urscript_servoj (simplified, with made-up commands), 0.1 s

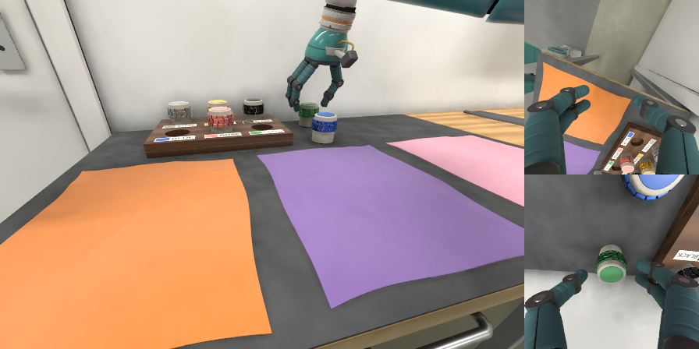R joints 82 56 -36 82 -115 89 116, 659 -264 859, 31 6 -95, -16 99 1, 67, tips 0 -43 145, 12 41 146, -12 42 147. L joints 103 77 -61 121 -79 95 88, 431 207 931, 0 0 -100, 94 33 0, 61, tips 0 40 145, 12 -39 147, -12 -38 147. Torso joints 392. Base. Head -14 29. Camera 185 -23 944, 85 -22 -48, -25 -97 0
right: servoj([1.4248, 0.9831, -0.6352, 1.4261, -2.0149, 1.5491, 2.0192])
right: rq_move(119)
right: set_thumb([0.000, -0.043, 0.145])
right: set_index([0.012, 0.041, 0.146])
right: set_middle([-0.012, 0.042, 0.147])
left: servoj([1.7956, 1.3511, -1.0630, 2.1152, -1.3747, 1.6506, 1.5432])
left: rq_move(131)
left: set_thumb([0.000, 0.040, 0.145])
left: set_index([0.012, -0.039, 0.147])
left: set_middle([-0.012, -0.038, 0.147])
set_torso([0.392])
set_base([0.000, 0.000, 0.0000])
set_head([-0.2507, 0.4985])

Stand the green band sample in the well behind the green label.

right: servoj([1.4056, 0.9758, -0.6428, 1.4240, -2.0273, 1.5247, 2.0181])
right: rq_move(117)
right: set_index([0.012, 0.042, 0.146])
left: rq_move(129)
left: set_thumb([0.000, 0.041, 0.145])
left: set_middle([-0.012, -0.039, 0.147])
set_head([-0.2530, 0.4982])
